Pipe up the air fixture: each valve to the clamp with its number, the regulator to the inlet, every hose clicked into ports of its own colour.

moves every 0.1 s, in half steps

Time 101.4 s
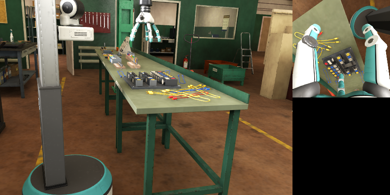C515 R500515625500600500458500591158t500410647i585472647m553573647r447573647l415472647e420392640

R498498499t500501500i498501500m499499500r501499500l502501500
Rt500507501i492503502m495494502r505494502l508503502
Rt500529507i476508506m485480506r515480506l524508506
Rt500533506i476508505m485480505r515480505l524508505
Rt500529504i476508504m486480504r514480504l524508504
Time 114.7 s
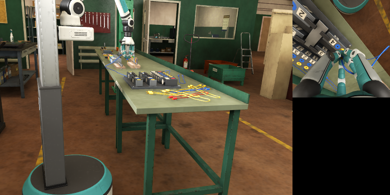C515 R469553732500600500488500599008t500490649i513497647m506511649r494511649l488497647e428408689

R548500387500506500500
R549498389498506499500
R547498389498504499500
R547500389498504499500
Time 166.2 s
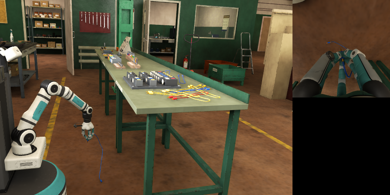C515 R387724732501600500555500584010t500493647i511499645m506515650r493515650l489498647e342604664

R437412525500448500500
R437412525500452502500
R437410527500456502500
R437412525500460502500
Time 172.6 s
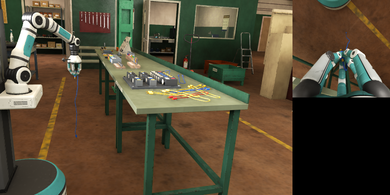C515 R364593742500600500504500600010t500493647i511499645m506515650r493515650l489498647e326495654

hold
hold
hold
hold
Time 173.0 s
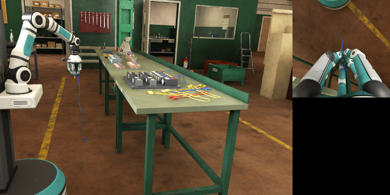C515 R364592742500600500504500600010t500493647i511499645m506515650r493515650l489498647e326494654

hold
R498494498
R498490498e500494502
R498484498e500486502
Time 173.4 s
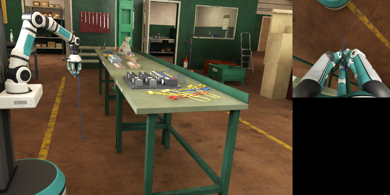C515 R364591742500600500504500600010t500493647i511499645m506515650r493515650l489498647e326494654

R498478498e500478502
R500472498e500472502
R500464498e500468502
R500458498e500464500
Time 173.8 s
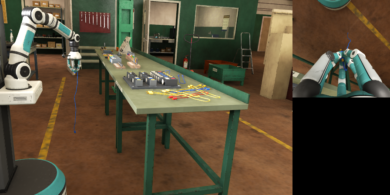C515 R364585742500600500504500600010t500493647i511499645m506515650r493515650l489498647e326488654

R498452498e498460500
R498448498e498458500
R498448498e498458500
R500454498e500460500
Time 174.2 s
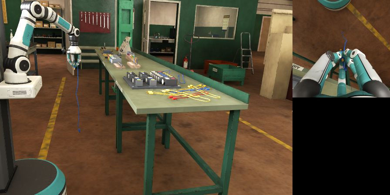C515 R364574742500600500504500600010t500493647i511499645m506515650r493515650l489498647e325479653

R500458498e500460502
R498460498e500460502
R498458498e500460502
R498456498e500460502
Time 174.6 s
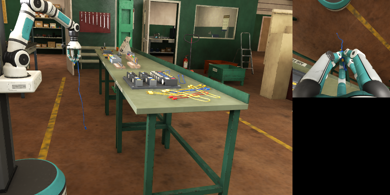C515 R364565742500600500504500600010t500493647i511499645m506515650r493515650l489498647e325470653

R500456498e500460502
R500458498e500460502
R498456498e500460502
R498458498e500460502
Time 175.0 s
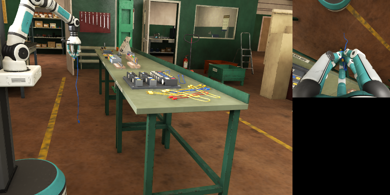C515 R364556742500600500504500600010t500493647i511499645m506515650r493515650l489498647e325461653

R498460498e500460502
R500456496e500460502
R500456496e500460500
R498458498e500460502
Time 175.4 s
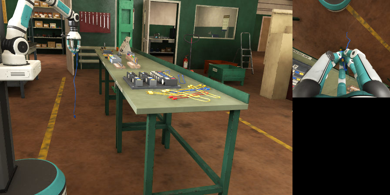C515 R364547742500600500504500600010t500493647i511499645m506515650r493515650l489498647e325452653

R498460498e500460502
R498458498e500460502
R498454498e500460502
R498454498e500460502
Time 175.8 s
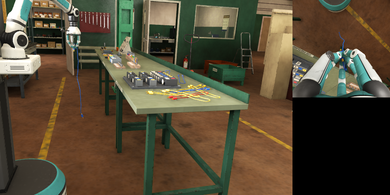C515 R364538742500600500504500600010t500493647i511499645m506515650r493515650l489498647e325443653

R500458498e500460502
R500460496e500460502
R498456496e500460502
R498456498e500460502
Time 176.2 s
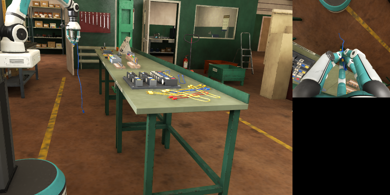C515 R364529742500600500504500600010t500493647i511499645m506515650r493515650l489498647e325434653

R498460498e500460504
R498458498e500460502
R500456498e500460502
R500454498e500460502
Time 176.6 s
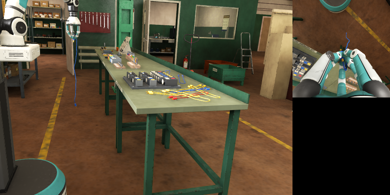C515 R364520742500600500504500600010t500493647i511499645m506515650r493515650l489498647e325425653

R498456496e500460502
R498458496e500460502
R498458498e500460502
R498458498e500460502
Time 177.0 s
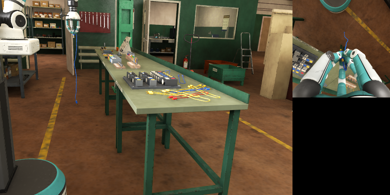C515 R364511742500600500504500600010t500493647i511499645m506515650r493515650l489498647e325416653

R498458498e500460502
R500458496e500460502
R500458496e500460502
R498458498e500460502
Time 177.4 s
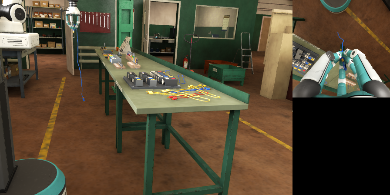C515 R364502742500600500504500600010t500493647i511499645m506515650r493515650l489498647e326407653

R498456498e500460502
R498458498e500460502
R498464496e502460504
R498472496e501466506
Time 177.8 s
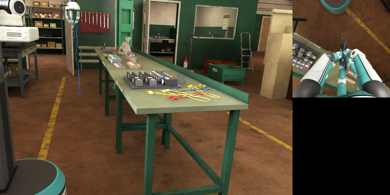C515 R364494742500600500504500600010t500493647i511499645m506515650r493515650l489498647e326398654

R498480498e502476504
R498486498e500488502
R500490498e500496500
hold
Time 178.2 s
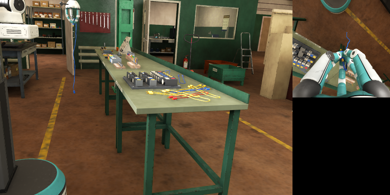C515 R364492742500600500504500600010t500493647i511499645m506515650r493515650l489498647e326394654

hold
R498496496
hold
hold
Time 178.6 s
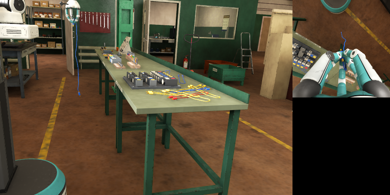C515 R364492742500600500504500600010t500493647i511499645m506515650r493515650l489498647e326394654

hold
hold
hold
hold
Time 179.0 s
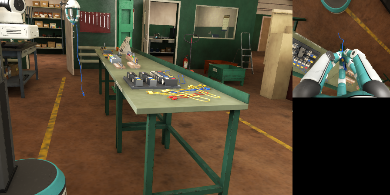C515 R364492742500600500504500600010t500493647i511499645m506515650r493515650l489498647e326394654

hold
hold
hold
hold
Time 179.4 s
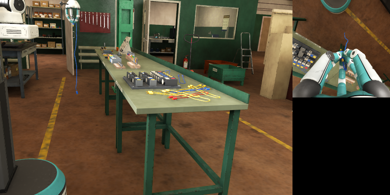C515 R364492742500600500504500600010t500493647i511499645m506515650r493515650l489498647e326394654

hold
hold
hold
hold
